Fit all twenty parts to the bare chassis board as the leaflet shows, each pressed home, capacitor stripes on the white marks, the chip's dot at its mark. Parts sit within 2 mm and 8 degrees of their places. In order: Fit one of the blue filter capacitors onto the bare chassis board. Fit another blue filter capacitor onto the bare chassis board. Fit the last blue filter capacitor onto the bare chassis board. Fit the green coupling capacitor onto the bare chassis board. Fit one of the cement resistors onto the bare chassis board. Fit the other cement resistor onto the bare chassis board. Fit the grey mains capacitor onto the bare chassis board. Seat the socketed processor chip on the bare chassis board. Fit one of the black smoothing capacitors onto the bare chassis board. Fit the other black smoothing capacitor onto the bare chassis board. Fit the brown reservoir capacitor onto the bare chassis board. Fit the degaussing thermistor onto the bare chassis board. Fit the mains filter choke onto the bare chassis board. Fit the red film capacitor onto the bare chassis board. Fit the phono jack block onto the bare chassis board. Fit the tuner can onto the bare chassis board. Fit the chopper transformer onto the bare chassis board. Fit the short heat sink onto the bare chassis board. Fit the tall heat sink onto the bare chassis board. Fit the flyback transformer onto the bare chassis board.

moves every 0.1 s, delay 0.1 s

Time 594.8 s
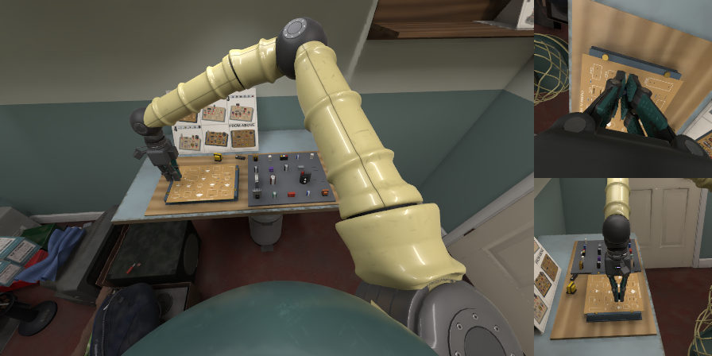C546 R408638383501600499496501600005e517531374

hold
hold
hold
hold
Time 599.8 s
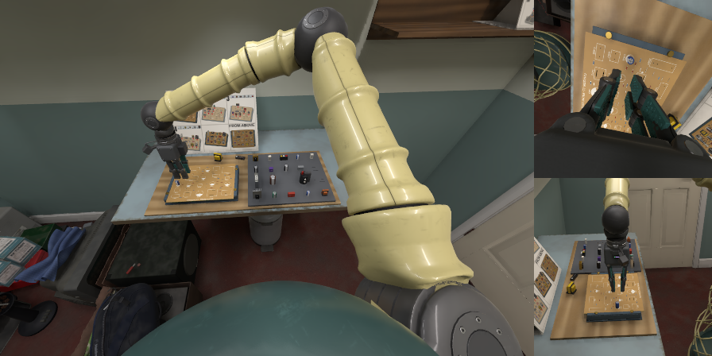C546 R420632384499600500496500600019e530525375

R553503496e548494500
R553503496e548495498
R553503496e548498497
R553503496500499499500e549500495
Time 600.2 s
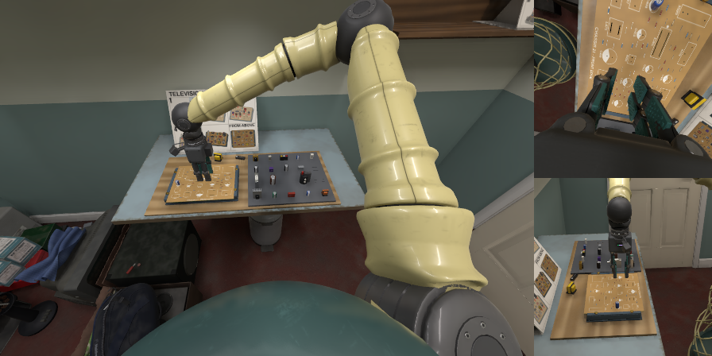C546 R445633382499600500495500600030e557522374

R553504496e549502494
R553504496e550502492
R553503496e550503490
R553503496e551505487
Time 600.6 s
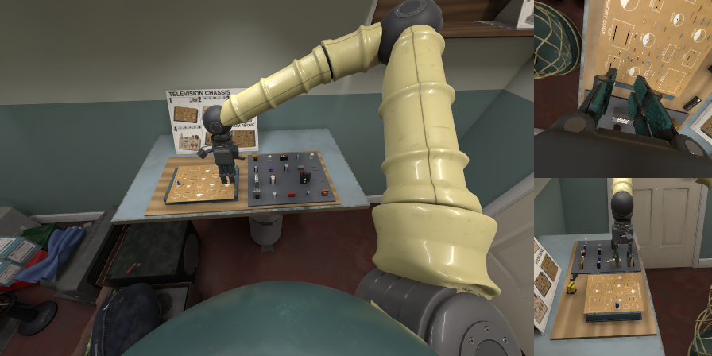C546 R468634380499600501494499600030e579523370

R553504496e552507485
R552503497500499499500e552509483
R552503496e553512481
R553503496e554514478
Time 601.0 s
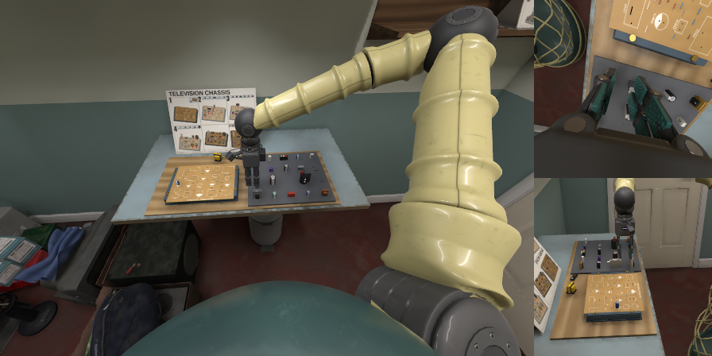C546 R491635378499600501494499600030e603527362

R553503496e554517476
R553504496e554521473
R553504497e553526470
R553503497500499499500e554531466
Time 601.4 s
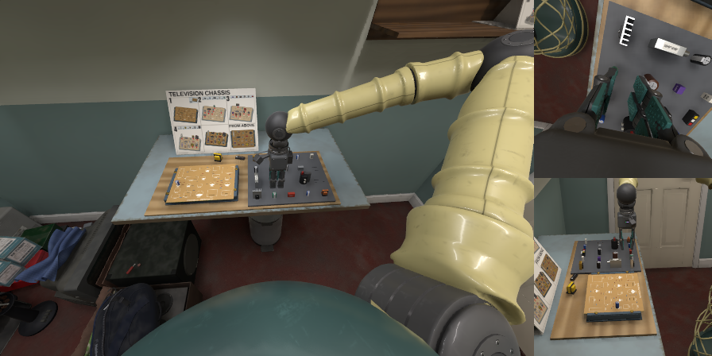C546 R514637376499600500494500600030e627537350

R552503496e552537464
R548505497
R541507497
R526509499
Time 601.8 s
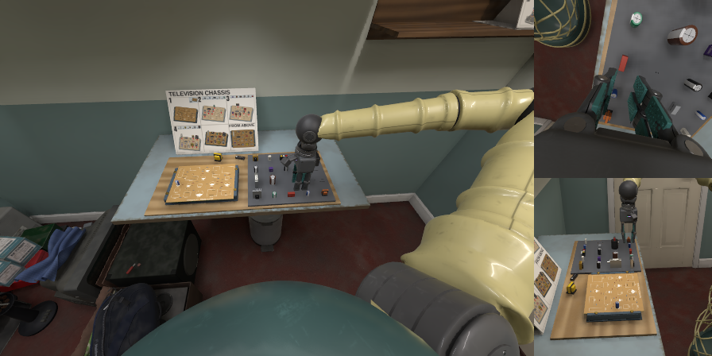C546 R533638375499600500493500600030e644550338

R511511500
R503508500
hold
hold
